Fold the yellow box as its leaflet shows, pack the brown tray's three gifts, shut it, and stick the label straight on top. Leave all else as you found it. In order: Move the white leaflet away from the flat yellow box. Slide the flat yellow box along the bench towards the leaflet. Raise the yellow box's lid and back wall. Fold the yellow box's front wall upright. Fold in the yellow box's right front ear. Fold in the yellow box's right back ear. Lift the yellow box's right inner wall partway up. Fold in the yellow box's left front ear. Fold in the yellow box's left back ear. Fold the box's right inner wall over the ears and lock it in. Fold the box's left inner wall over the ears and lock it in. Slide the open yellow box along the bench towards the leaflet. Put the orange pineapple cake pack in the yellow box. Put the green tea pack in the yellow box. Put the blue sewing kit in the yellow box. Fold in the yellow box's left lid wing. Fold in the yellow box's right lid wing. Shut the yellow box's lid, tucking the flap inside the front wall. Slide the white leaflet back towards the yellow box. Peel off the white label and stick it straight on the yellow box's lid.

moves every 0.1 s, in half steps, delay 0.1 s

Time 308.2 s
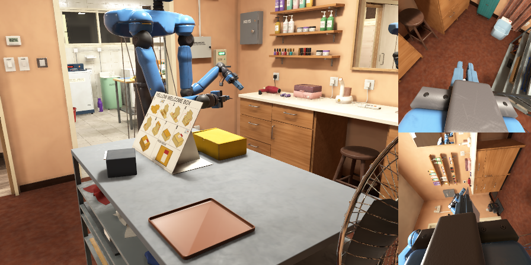C515 R542568708563505578505599490000e443571713 L579571822563564457443500418012e479576820

R500492500
hold
L500500500
hold
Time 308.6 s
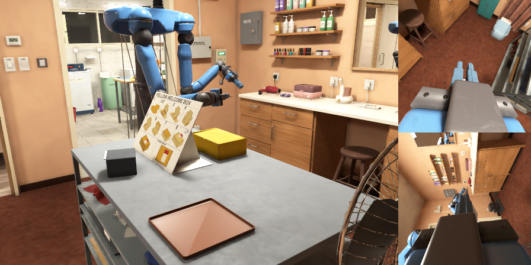C515 R542567708563505578505599490000e443568713 L579570822563564457443500418012e479573820

hold
B500501499
B500507493
B501516483
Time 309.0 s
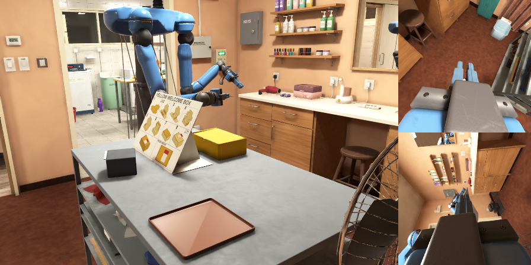C515 R541566708563505578505599490000e443568713 L579569822563564457443500418012e479573820

B502525473
B502533465
B503541458
B504547451
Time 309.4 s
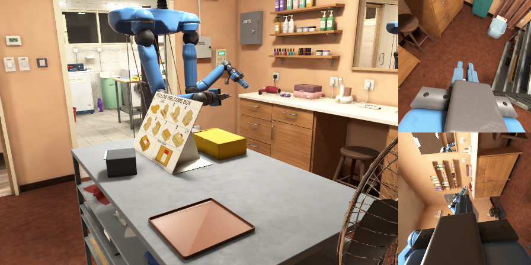C515 R541566708571505570504599489000e444568724 L591569817558564450434500424012e492573827

B504551445
B504553442
B505555441
B505556441
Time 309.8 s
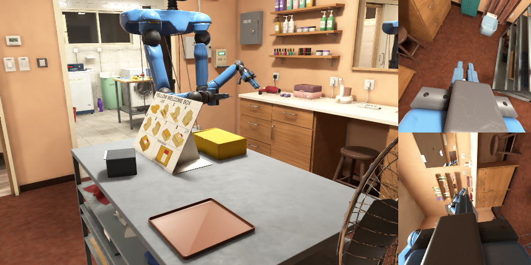C515 R541566708582505557502599489000e449568741 L610569807548564440422500437012e514573834

B505554442
B504551445
B504547450
B503541457
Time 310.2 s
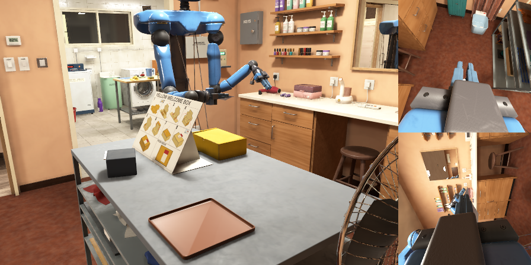C515 R542566709590505543500599488000e454568753 L624570796538564434414500450012e531573836

B502533464
B501525473
B501517482
B500508491
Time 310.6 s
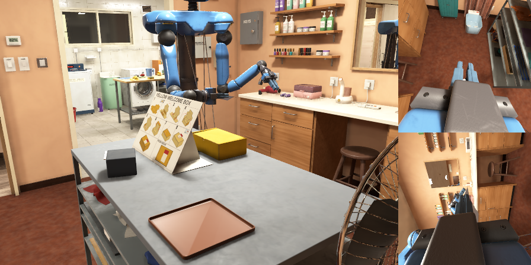C515 R542566708594505534499599488000e460568764 L634570786531564430409500459012e547573837

B501505494
B504511487
B509523475
B512533464
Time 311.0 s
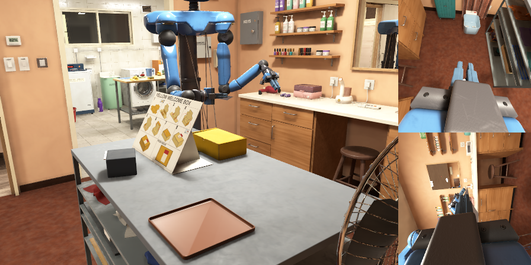C515 R540566706596504529499599489000e463568766 L635569780528564429407501464012e553573835

B516542454
B519549446
B522553440
B523556435
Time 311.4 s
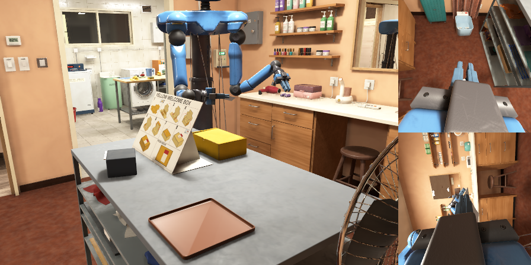C515 R543566702599505516496599489000e471568770 L647570762518564426403500477012e569573828

B524558432
B525560431
B524558433
B522555438
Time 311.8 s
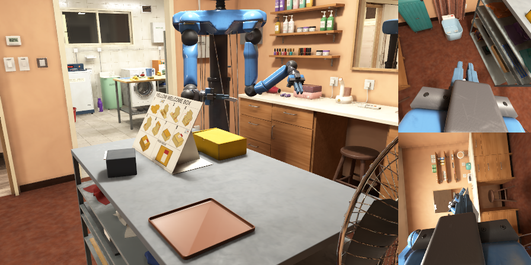C515 R542566693600505495494599490000e487568775 L657569730502564424400500498012e594573812

B520550443
B517543450
B513535459
B510526470
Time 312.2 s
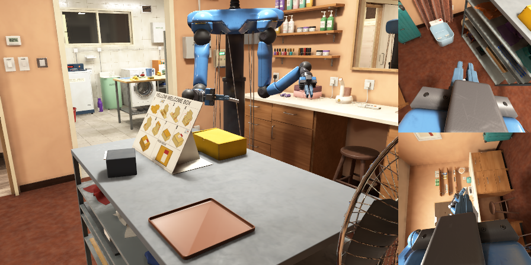C515 R542567686597505478493599491000e501568777 L661570703489565424401500515012e613573794

B506516482
B502507492
B503506495
B508511491
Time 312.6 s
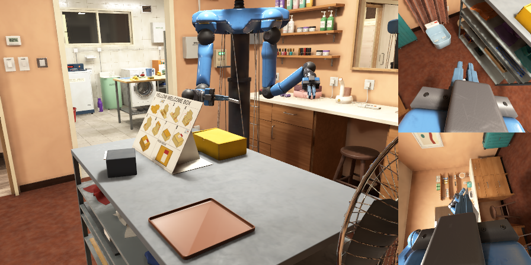C515 R541566684596505473492599491000e506568777 L660570695485564425402500520012e619573786

B515520484
B521528477
B526535472
B530540467
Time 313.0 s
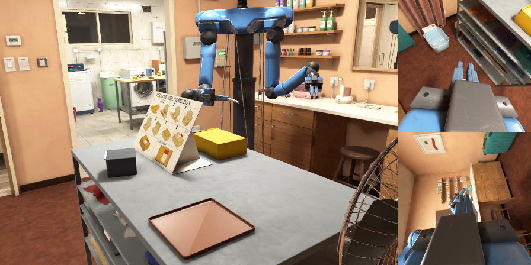C515 R541566676594505467492599492000e513568770 L661569679480564426403500526012e627573772

B534544463
B536546461
B537548459
B537548458
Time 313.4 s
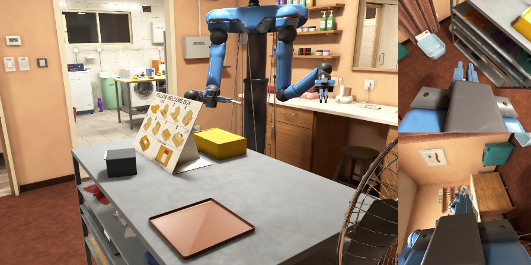C515 R541566663590505457491599493000e522568761 L661569653472564429407500536012e635573753

B536547460
B534544463
B530541466
B526535470
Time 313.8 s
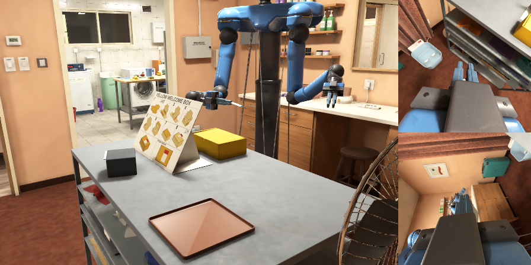C515 R540567645584505445490599494000e535568744 L657570620463565433412500548012e645573719

B521528476
B516521482
B510514488
hold
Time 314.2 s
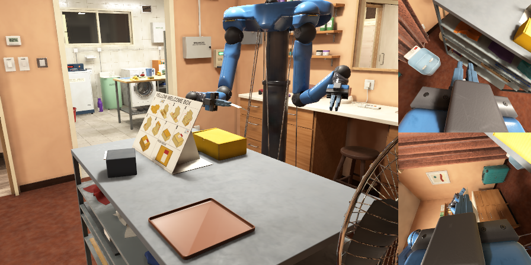C515 R538567638580505440490599495000e539568737 L653570605459565436415500553012e648573706

B503505496
B508511491
B515520483
B521528477
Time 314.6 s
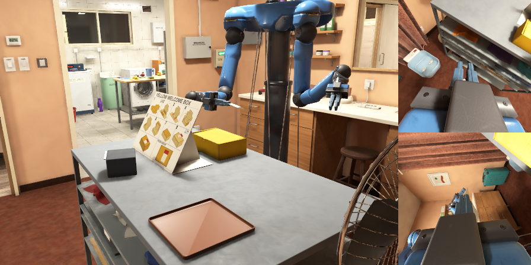C515 R536566637578504438490599494000e541568734 L651568601457564436417501556012e649573699

B526535472
B531540467
B534544462
B536546459
